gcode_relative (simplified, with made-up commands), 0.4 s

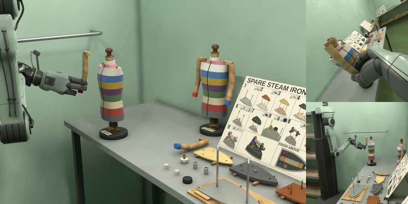R 243 418 228, 66 65 -38, 69 -73 -5, 14, tips 20 38 148, 31 72 149, 10 71 150, -14 51 67. Base. Camera 480 -1196 598, 4 96 -27, 100 -5 -2

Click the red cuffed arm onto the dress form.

G91 G1 X11.9 Y21.9 Z-8.0 A1.0 B-1.3 C-2.0 S0.3
M100 (thumb) 1.0 0.0 -1.0
M100 (index) 0.0 1.2 0.8
